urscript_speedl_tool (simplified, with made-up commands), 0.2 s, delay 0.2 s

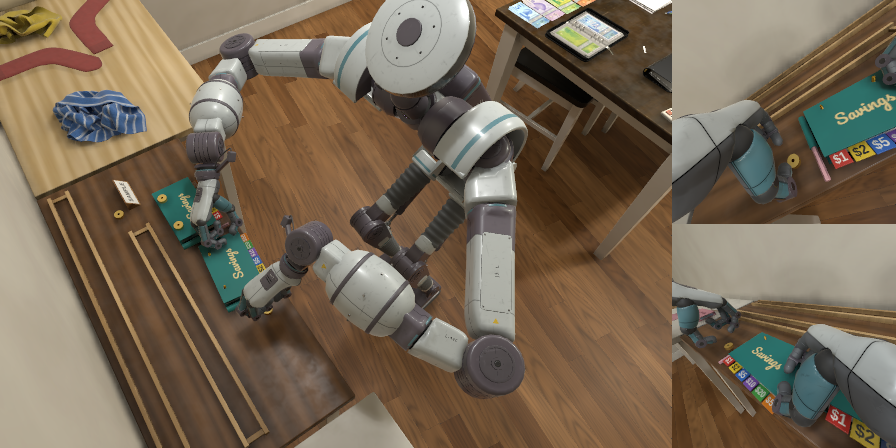R -271 1195 737, 52 77 -38, -58 -1 -81, 8, tips 26 38 132, 26 78 135, 9 55 93. L -154 1178 535, 0 100 -1, 83 1 56, 20, tips 24 -30 133, 25 -87 135, 9 -54 93. Camera 1218, 1 83 55, 100 -1 0

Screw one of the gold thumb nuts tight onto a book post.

right: speedl(in_tool([0.000, 0.000, 0.000, 0.00, 0.00, 0.00]), a=5)
right: rq_move(234)
right: set_thumb([0.000, 0.000, 0.000])
right: set_index([0.000, 0.000, 0.000])
right: set_middle([0.000, 0.000, 0.000])
left: speedl(in_tool([0.001, 0.001, 0.019, 0.00, 0.00, 0.00]), a=5)
left: rq_move(211)
left: set_thumb([0.000, 0.000, 0.000])
left: set_index([0.000, 0.000, 0.000])
left: set_middle([0.000, 0.000, 0.000])
